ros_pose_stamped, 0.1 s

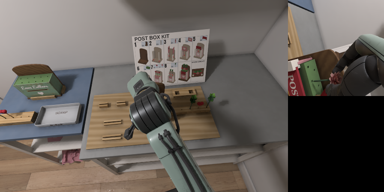R 597 54 1053, 28 -45 -85, 94 31 14, 11, tips 19 34 148, 21 76 150, 8 53 78, -13 51 70. Base. Camera 283 143 1506, 56 -12 -82, -28 -96 -5
pose: {position: {x: 0.5975, y: 0.0543, z: 1.0532}, orientation: {x: 0.577, y: 0.769, z: -0.100, w: 0.257}}
gripper: {position: 0.0115}
thumb: {thumb_x: 0.0195, thumb_y: 0.0341, thumb_z: 0.1483}
index: {index_x: 0.0207, index_y: 0.0760, index_z: 0.1497}
middle: {middle_x: 0.0083, middle_y: 0.0534, middle_z: 0.0781}
ring: {ring_x: -0.0134, ring_y: 0.0506, ring_z: 0.0697}
base: {forward: 0.0000, left: 0.0000, turn_left: 0.000}

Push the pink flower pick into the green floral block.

pose: {position: {x: 0.6002, y: 0.0521, z: 1.0489}, orientation: {x: 0.577, y: 0.769, z: -0.099, w: 0.257}}
gripper: {position: 0.0000}
thumb: {thumb_x: 0.0196, thumb_y: 0.0389, thumb_z: 0.1473}
index: {index_x: 0.0209, index_y: 0.0720, index_z: 0.1487}
middle: {middle_x: 0.0083, middle_y: 0.0533, middle_z: 0.0777}
